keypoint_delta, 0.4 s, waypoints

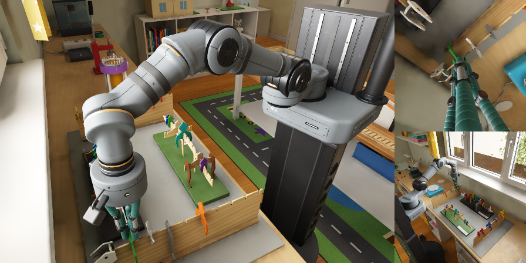R -153 528 377, -2 100 -1, 90 2 44, 9. Base. Camera 710, 0 56 83, 100 0 0

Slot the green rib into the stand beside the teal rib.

R500496500508500504492500496 B500500500
